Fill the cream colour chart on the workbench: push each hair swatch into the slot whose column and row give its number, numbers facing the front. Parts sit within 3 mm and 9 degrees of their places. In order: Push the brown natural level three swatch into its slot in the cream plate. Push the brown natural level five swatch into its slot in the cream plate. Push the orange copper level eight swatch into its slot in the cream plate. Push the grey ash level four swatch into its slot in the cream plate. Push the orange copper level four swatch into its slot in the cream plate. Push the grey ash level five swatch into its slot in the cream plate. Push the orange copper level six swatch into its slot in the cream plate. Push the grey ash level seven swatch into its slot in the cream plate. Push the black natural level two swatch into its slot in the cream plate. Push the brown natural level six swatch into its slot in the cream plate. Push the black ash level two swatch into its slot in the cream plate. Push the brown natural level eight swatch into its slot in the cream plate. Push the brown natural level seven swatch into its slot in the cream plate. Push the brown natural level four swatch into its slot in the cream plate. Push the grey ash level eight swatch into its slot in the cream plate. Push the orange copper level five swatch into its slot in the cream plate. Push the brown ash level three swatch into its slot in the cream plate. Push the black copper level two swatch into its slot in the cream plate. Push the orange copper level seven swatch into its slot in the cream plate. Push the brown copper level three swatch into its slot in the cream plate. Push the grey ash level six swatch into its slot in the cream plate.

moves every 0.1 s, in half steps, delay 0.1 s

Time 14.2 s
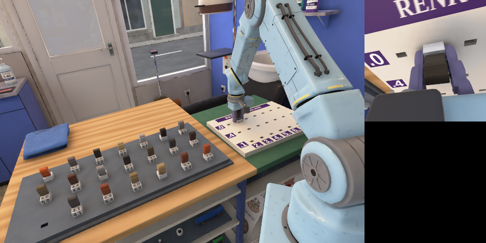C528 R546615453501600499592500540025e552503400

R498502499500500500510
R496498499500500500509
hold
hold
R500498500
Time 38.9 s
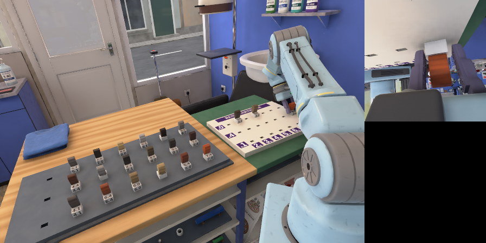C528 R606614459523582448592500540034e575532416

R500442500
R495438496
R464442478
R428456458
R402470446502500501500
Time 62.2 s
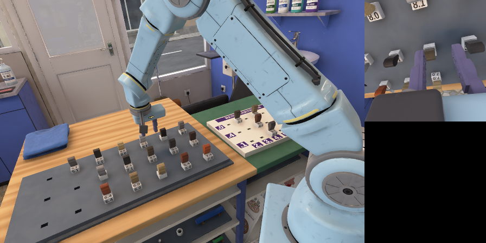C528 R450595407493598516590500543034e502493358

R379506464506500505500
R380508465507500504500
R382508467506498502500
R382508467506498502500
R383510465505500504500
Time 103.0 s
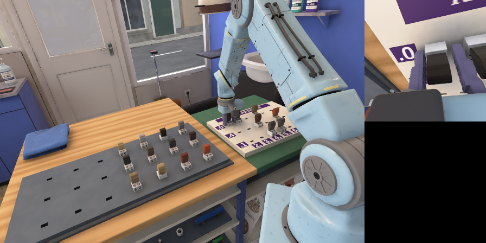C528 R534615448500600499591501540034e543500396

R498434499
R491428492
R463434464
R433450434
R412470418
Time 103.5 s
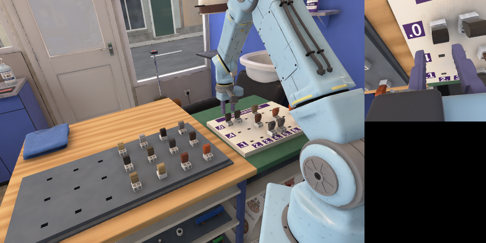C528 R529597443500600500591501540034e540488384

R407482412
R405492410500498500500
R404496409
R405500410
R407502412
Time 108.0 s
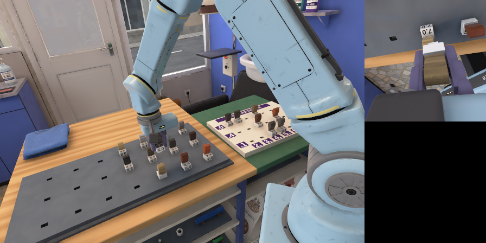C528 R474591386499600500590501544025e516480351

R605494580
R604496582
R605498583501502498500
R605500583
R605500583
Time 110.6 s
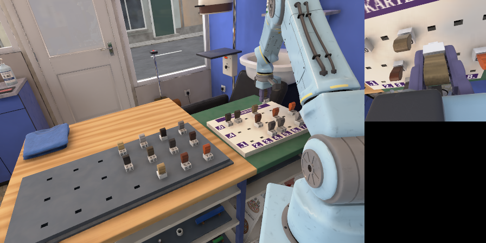C528 R578604468500600500591500541025e567506403

R501548498500500500500
R500534500
R500524500
R500522500
R500514500
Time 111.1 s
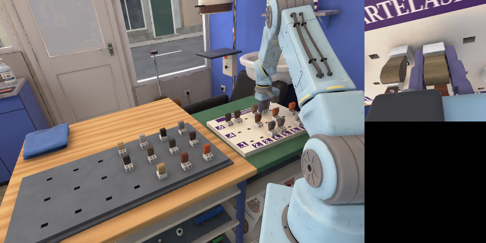C528 R578615468500600500591500541025e568511407

hold
R500506500
hold
R500506500500500500510
R498502499500500500509
R496498499
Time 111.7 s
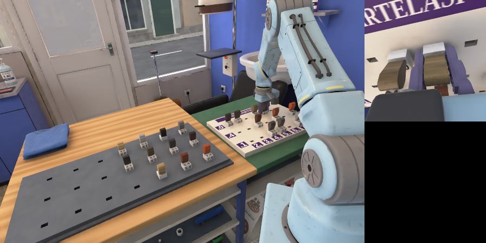C528 R578616467500600499591501540033e567511407

R496494499
hold
R500500500
hold
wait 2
R500476500
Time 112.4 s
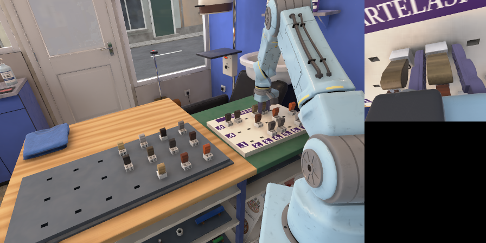C528 R577615467500600500591500540034e567511407

R500452500
R498434499
R490430494
R455438476
R418452455
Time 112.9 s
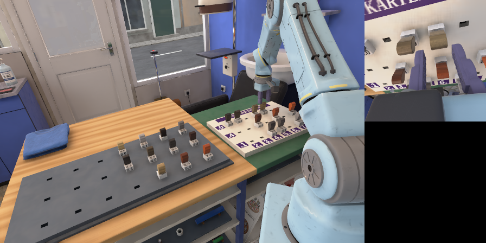C528 R573599465500600500591500540034e564500399

R395470441
R391482437
R388490438
R387494439
R388496438500498500500
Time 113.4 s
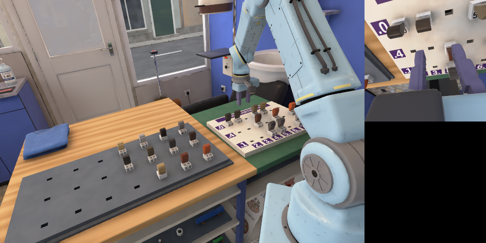C528 R543594448500600500592500540034e548489387

R386498436
R386498436
R389500439
R389502439499498502500
R389504439
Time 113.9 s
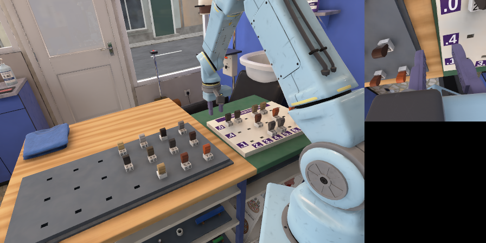C528 R512594431500600500591500542034e532485376

R388504438
R388504438
R388506438
R388508438500498500500
R388508438
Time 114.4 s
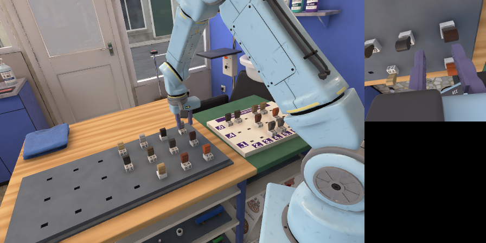C528 R481595414500600500591500542034e516487366

R389508439
R389510439
R389510439
R389512439500498500500e444532474
R395512441
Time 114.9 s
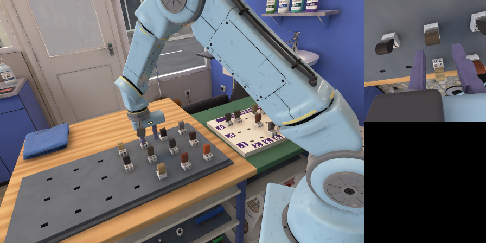C528 R451598397500600500590499543034e499494357

R419512453
R444510467499500502500
R472504484
hold
hold
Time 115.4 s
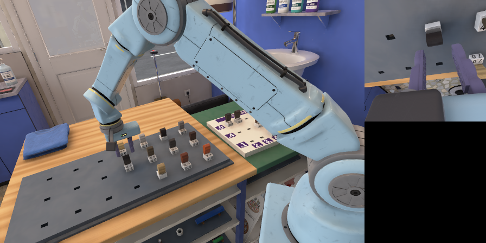C528 R438600389500600500590500543034e492499354

hold
R500526500
R500550500500498500500
R499562502
R502556501
R502542501
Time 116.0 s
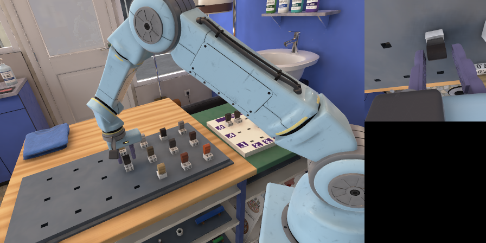C528 R438610389500600500590500544034e488505356

R502526501500500500466
R503510503
R504502501
hold
hold
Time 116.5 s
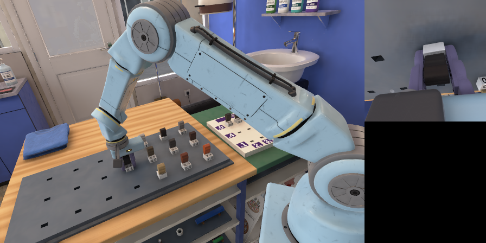C528 R438615389500600500590500544025e487507357

hold
R499484502
R500466500
R500438500
R507418501
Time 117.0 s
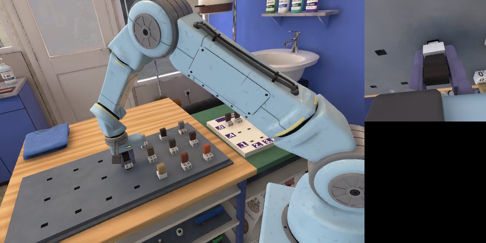C528 R438608389500600500590500544025e490503355

R540416508
R577430517
R604452525500502500500
R619472526
R623488527
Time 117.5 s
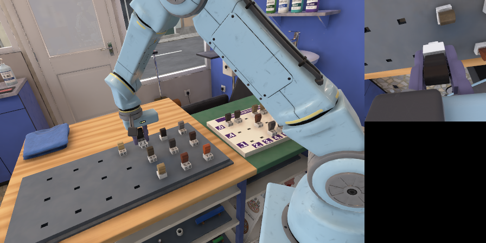C528 R460591394500600500590500543025e507486355

R623494527
R626498527500502500500
R626500527
R627504528
R623506527500502497500
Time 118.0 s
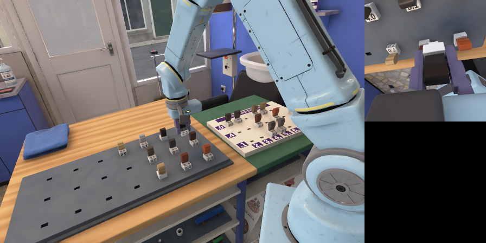C528 R494591402499600500590501543025e526478358

R623508527
R626508530
R627510528500502500500
R623512527
R620514528501502498500
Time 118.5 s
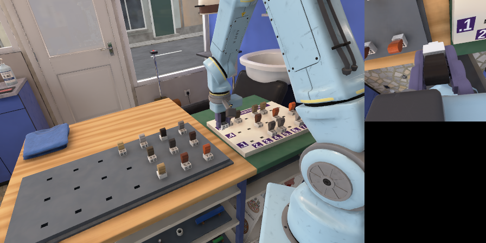C528 R528593409499600500591501541025e542475364

R616516527
R593512520
R564510514
R533506507
hold
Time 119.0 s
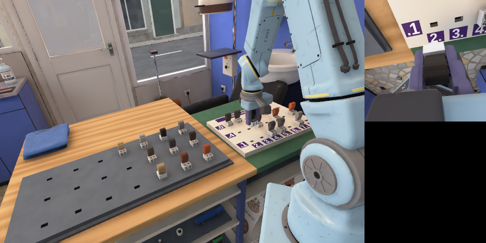C528 R550596414500600500591500541025e552476370

hold
hold
R500526500
R500554500497500500500
R500566500
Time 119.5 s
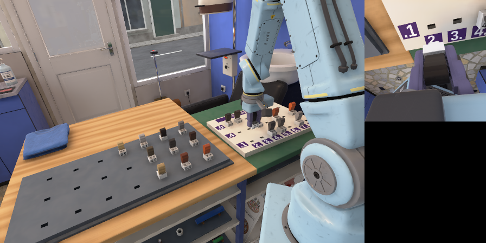C528 R550602414500600499591500541025e551480375

R500560500
R500546500
R500530500
R498524499
R500522500
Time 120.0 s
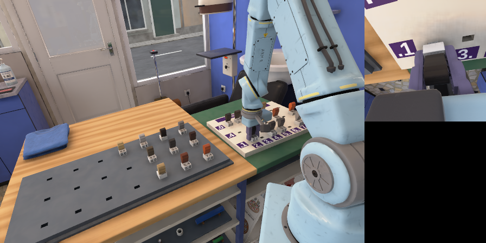C528 R550614414500600499591500541025e551487385

R500514500
hold
R500504500
hold
R500504500500500500510
R497502500500500500509
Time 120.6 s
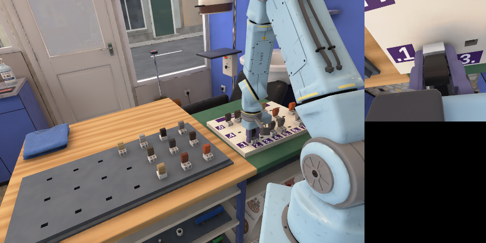C528 R550615414500600499591500541025e551488386

R496498499
hold
R498498499
hold
hold
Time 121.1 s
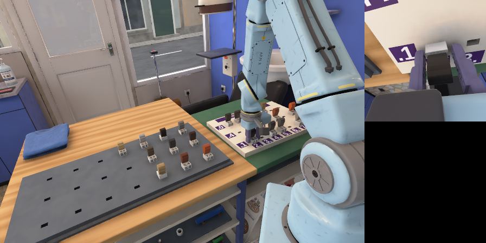C528 R549615414500600499591500541034e550488386

hold
hold
R500478500
R500456500
R498438499
R493432499
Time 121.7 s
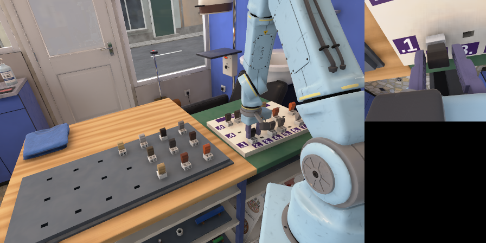C528 R549607414500600499591500541034e550482379

R459436499
R420446499
R395466498
R383480499
R379490498
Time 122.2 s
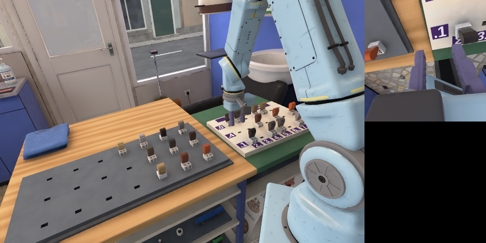C528 R528594413500600499591500540034e540477367

R376494498502498501500
R378498497
R379502498
R376504498
R379504498500498500500
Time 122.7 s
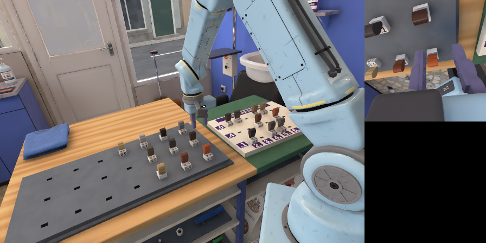C528 R494594413500600500591500541034e522483365

R378504497
R379506498
R376508498500498503500
R379510498
R382512498
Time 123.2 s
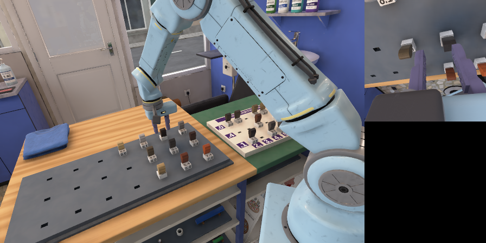C528 R461596412500600500590500543034e504494365

R381512499
R381514499500498500500
R389514499
R412512499
R440510500
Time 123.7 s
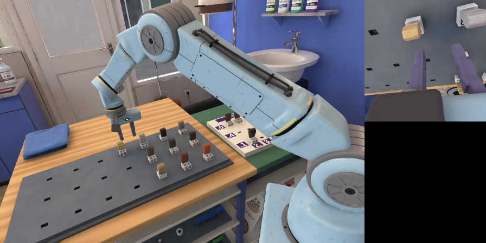C528 R431599411501600500590500543034e488513365

R472504500
hold
hold
hold
hold
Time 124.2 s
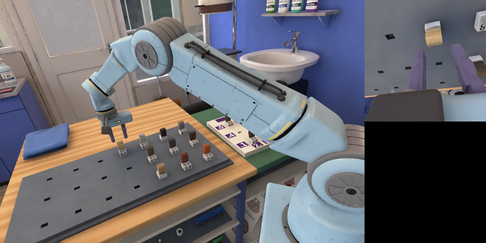C528 R427600411500600500590500543034e486516366

hold
R499526502
R499550502
R497562500
R500556500
R501542498
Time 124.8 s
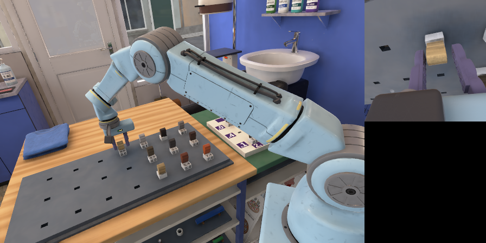C528 R427612412500600500590500543034e483521367

R503526500500500500466
R502510501
R503502503
hold
hold
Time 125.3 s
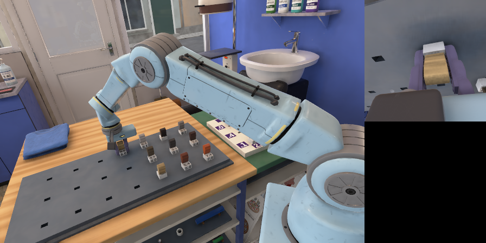C528 R427615412500600500590500543025e483523368

hold
R498486499
R500466500
R501438498
R506418502
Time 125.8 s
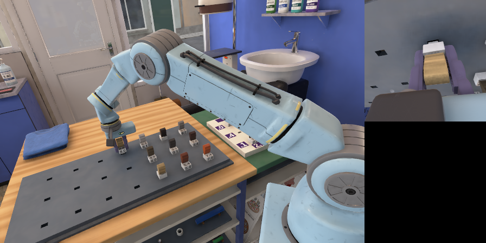C528 R427608412500600500590500543025e484519367

R540424515
R578436531
R606456542
R615474544
R617486543
